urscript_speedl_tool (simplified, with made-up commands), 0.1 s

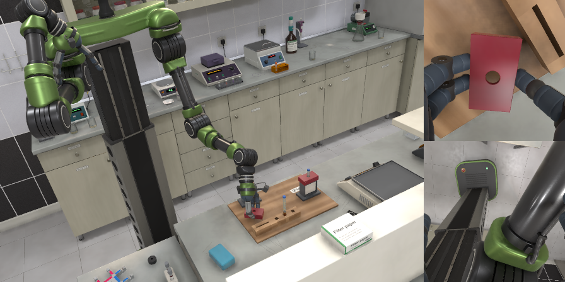R -511 368 1163, 4 100 -5, -79 0 -62, 126, tips 0 -75 146, 12 74 147, -12 74 147. L 40 1019 1095, 13 99 -4, -29 0 -96, 36, tips 0 26 144, 12 -28 146, -12 -28 146. Base. Camera 1995, -7 51 86, 99 13 0

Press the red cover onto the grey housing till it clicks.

right: speedl(in_tool([0.000, 0.000, 0.000, 0.00, 0.00, 0.00]), a=5)
right: rq_move(0)
right: set_thumb([0.000, 0.000, 0.000])
right: set_index([0.000, 0.000, 0.000])
right: set_middle([0.000, 0.000, 0.000])
left: speedl(in_tool([-0.009, -0.067, -0.125, 0.08, -0.11, -0.65]), a=5)
left: rq_move(211)
left: set_thumb([0.000, 0.000, 0.000])
left: set_index([0.000, 0.000, 0.000])
left: set_middle([0.000, 0.000, 0.000])
set_base([0.000, 0.000, 0.00])
